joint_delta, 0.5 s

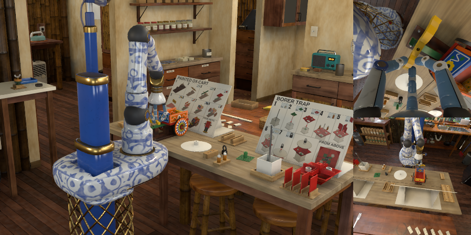R joints -24 1 8 133 0 45 31, 321 160 118, 1 1 -100, 100 1 1, 16, tips 0 -19 146, 13 7 146, -12 7 145. Torso joints 493. Base. Camera -1076 -1417 751, 67 69 -28, 72 -70 1

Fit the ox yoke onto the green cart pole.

R503512498514508471489485t500505498i500497500m500496499 B500500500
